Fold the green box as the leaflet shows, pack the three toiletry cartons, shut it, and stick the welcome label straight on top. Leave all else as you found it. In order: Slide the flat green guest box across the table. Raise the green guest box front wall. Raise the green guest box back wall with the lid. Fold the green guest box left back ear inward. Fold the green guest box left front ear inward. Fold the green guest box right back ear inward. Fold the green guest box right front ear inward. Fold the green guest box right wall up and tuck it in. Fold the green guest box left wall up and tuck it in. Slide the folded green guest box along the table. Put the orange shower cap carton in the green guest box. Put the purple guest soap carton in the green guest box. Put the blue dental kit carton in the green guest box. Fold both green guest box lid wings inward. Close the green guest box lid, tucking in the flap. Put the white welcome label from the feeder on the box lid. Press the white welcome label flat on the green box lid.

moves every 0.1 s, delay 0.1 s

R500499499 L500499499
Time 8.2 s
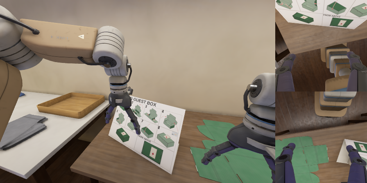C521 R568576291500600500409500541126t500426646i500574647e590499239 L483567326500600500591500459126t500575646i500426647e434494298 E525519

E490510
E465535
E435565
E414586
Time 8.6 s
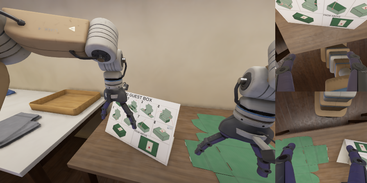C525 R564574296500600500406500535126t500426646i500574647e589497246 L476565325500600500594500466126t500575646i500426647e429492293 E521523

E414586
E436564
hold
hold
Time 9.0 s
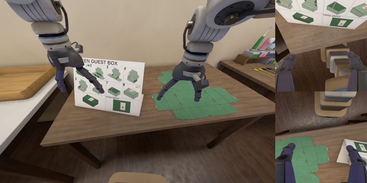C544 R538567314500600500400500503126t500426646i500574647e578489275 L446557313500600500600500498126t500575646i500426647e411484268 E502542

hold
hold
hold
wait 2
R500495498e502505508 L501495498e499501505
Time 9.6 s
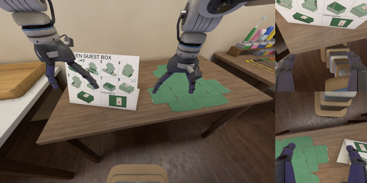C545 R535566315500600500400500500126t500426646i500574647e577489277 L443557312500600500600500501126t500575646i500426647e410484266 E500544

R500489498e504509517 L501488498e497499510
R501484499e503503516 L500483499e496496513
R501484499e499494508 L500484499e498493510
L500491498e501495506
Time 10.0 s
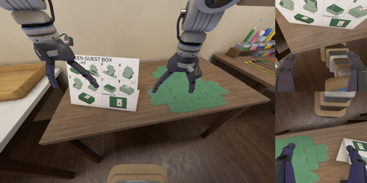C545 R535566316500600500400500500126t500426646i500574647e578495282 L443556312500600500600500501126t500575646i500426647e409487269 E500544

R500497498 L500497498
hold
hold
hold
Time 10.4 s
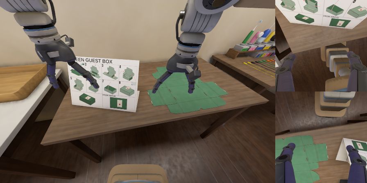C545 R535566316500600500400500500126t500426646i500574647e578494283 L443557312500600500600500501126t500575646i500426647e408487270 E500544

hold
B500497501
B500491502
B500482504
B500473506
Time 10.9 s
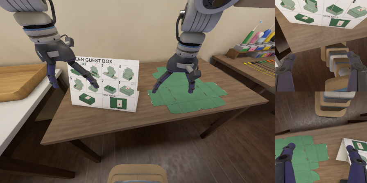C545 R535566316500600500400500500126t500426646i500574647e579494283 L443557312500600500600500501126t500575646i500426647e409487270 E500544

B500464508
B500456510
B501449511
B501444512
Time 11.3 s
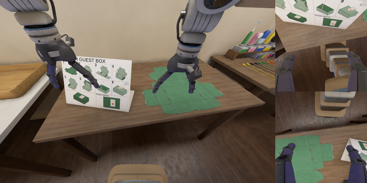C545 R536566316500600500400500500126t500426646i500574647e579494283 L444557312500600500600500501126t500575646i500426647e409487270 E500544

B501437514
B501433515
B501431516
B501429516
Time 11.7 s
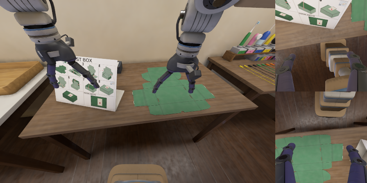C545 R535566316500600500400500500126t500426646i500574647e578494283 L443557312500600500600500501126t500575646i500426647e409487270 E500544

B501427516
B500427516
B500428516
B501432515
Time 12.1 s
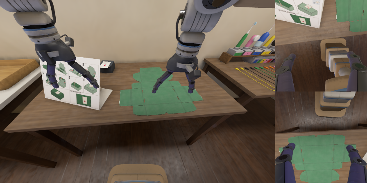C545 R535566316500600500400500500126t500426646i500574647e578494283 L443557312500600500600500501126t500575646i500426647e408487270 E500544

B501436514
B501441513
B500446512
B500452511
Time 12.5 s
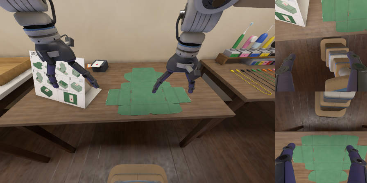C545 R535566316500600500400500500126t500426646i500574647e577494283 L443557312500600500600500501126t500575646i500426647e408487270 E500544

B500460509
B501467507
B500476505
B500487503
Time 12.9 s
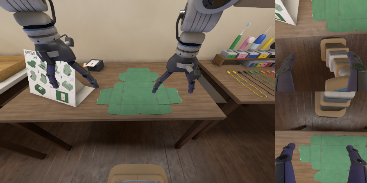C545 R535566316500600500400500500126t500426646i500574647e577494283 L443557312500600500600500501126t500575646i500426647e408487270 E500544

hold
hold
hold
L501499499
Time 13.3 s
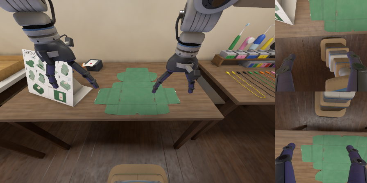C545 R535566316500600500400500500126t500426646i500574647e577494283 L443557312500600500600500501126t500575646i500426647e408487270 E500544

hold
hold
hold
R501502501501500500500t500501500i500499500 L500501500500498500500t500499500i500501500
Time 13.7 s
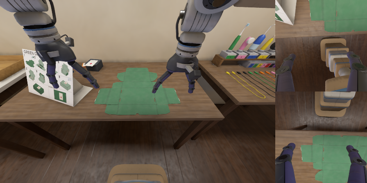C545 R535566316500600500400500500126t500426646i500574647e578494283 L443557312500600500600500501126t500575646i500426647e408487270 E500544

R505515514504501501500t500512500i500488500e505506505 L501509507498486500500t500488500i500512500e509502507
R509530528507501502500 L502518515496473500500e516503511
R511538536509501503500t500511499i500489499 L502523520495467500500t500489500i500511500e518506514
R512538537510501503500t500507499i500490499 L502524520496466500500t500493500i500510500
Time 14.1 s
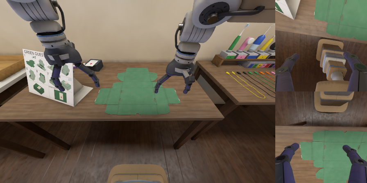C545 R537575324499600506400499500109t500437646i500563647e580497285 L444562317500600495596501526110t500564646i500437647e411488273 E500544

R512534539511502503500t500506500i500489500 L501524519496466499500t500494500i500504500
R512530542512501503500t500505500i500488500 L500524518496466499500t500495500i500504500e506520521
R513525545513501503500t500506500i500488500 L500523519496466498500t500496500i500504500e506519518
R515520547514501503500t500507500i500488500 L501522519497466498500t500499501i500510501
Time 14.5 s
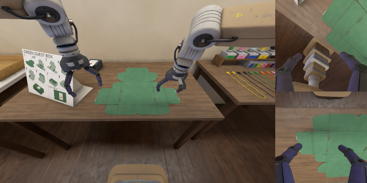C545 R542589342495598521400494502089t500444646i500550647e584507291 L444573325505599490572503569096t500556646i500443647e415495280 E500544

R515516549515501503500t500508500i500488500 L501521520497466497500t500500499i500503500
R515515551515501503500t500508500i500495500 L500520521497466496500t500499500i500505500
R515515550514501503500t500508500i500495500 L500518522497467495500t500487500i500518499
R515515551514500503500t500508500i500496500 L501517524498466494500t500497500i500504500
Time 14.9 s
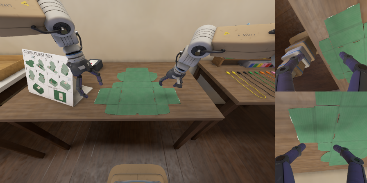C545 R548597363491592539401490501069t500454646i500539647e587516294 L444582334515598489531506595088t500555646i500450647e415504287 E500544

R515515551515500503500t500508500 L501514525499467493500t500501499i500494499
R514514547514500503500t500501500i500494499e494526508 L501512526499466493500t500506499
R509508529509500502500t500509499i500482497e494517505 L501511526500467493500
R504501511t500503500i500496500 L501511526501466493500
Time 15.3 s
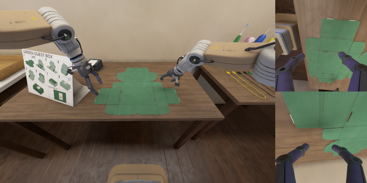C545 R553603384487583554401486499057t500460646i500534646e586527297 L445588346528596497483508598087t500553646i500449647e413514292 E500544

Rt500511498i500490498 L501510526502466492500
Rt500499500i500510501 L502509526502467492500
L502510526503467493500
Rt500496501 L502510527504467494500
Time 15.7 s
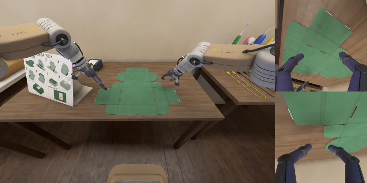C545 R554603385487582556401485499044t500467645i500528645e586528298 L446593358536592515440511579090t500554646i500447646e407523294 E500544

Ri500504501 L503510527505467494500
L504510526506467494500
L504510526507466495500
L504510527507466496500
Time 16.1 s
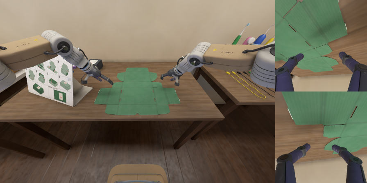C545 R554603385487582556401485499054t500464646i500535647e586528298 L446598371530588537411513543090t500554646i500447646e404531294 E500544

L505510528507466497500
L505509525507469497500
L504505514505481499500
L502500504503493500500
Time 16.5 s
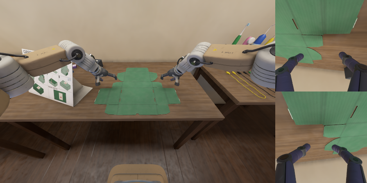C545 R554603385487582556401485499054t500464646i500535647e586528298 L447602383513583555401515500090t500554646i500447646e410537297 E500544

hold
hold
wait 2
R500498497
L501498497
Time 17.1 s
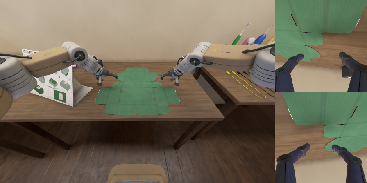C545 R554603385487582556401485499054t500464646i500535647e586528298 L448602383511582556401515498090t500554646i500447646e411538297 E500544

hold
R500498498
hold
L500498498
R501509499 L500509499
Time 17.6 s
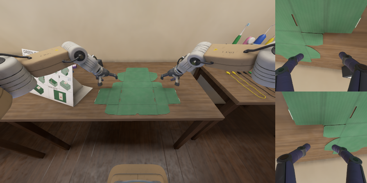C545 R554603385487582556401485499054t500464646i500535647e587528297 L448602383511582556401515498090t500554646i500447646e411538297 E500544

R502528499 L501528500
R502536499501501500500 L502536500
R500525498 L501525499
R500515498 L500515498
